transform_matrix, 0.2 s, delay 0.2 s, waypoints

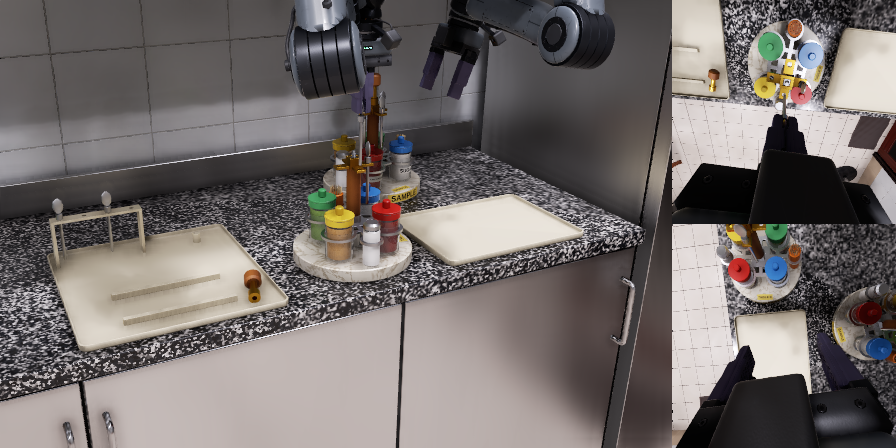R 269 -165 1147, -3 37 -93, 100 9 0, 80. L 181 63 1157, 0 0 -100, -8 -100 0, 6. Base. Camera -1056 720 1522, 83 -41 -39, -44 -90 1
right matrix: -0.082 0.996 -0.028 0.269 0.925 0.087 0.369 -0.165 0.370 0.004 -0.929 1.147; gripper: 0.080
left matrix: 0.997 -0.082 0.001 0.181 -0.082 -0.997 0.002 0.063 0.001 -0.002 -1.000 1.157; gripper: 0.006
base: 0.000 0.000 0.000

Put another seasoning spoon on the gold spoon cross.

left matrix: 0.996 -0.088 0.002 0.182 -0.088 -0.996 0.005 0.064 0.002 -0.005 -1.000 1.147; gripper: 0.000
